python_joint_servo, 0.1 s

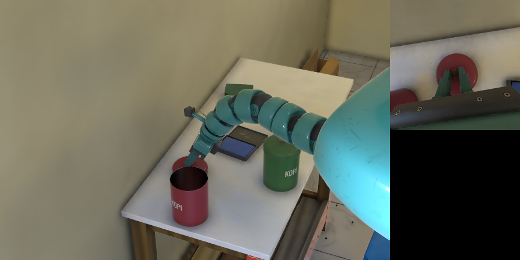R joints -26 20 6 8 20 -22 151, 819 103 748, 38 34 -86, 67 -75 0, 18. Torso joints 630. Camera -486 782 1921, 71 -38 -59, -49 -87 -3
arm.servo_j([-0.449, 0.355, 0.105, 0.140, 0.347, -0.386, 2.639])
arm.gripper.move(0.018)
torso.move(0.630)

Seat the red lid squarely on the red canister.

arm.servo_j([-0.448, 0.356, 0.104, 0.136, 0.347, -0.382, 2.635])
arm.gripper.move(0.000)
torso.move(0.652)
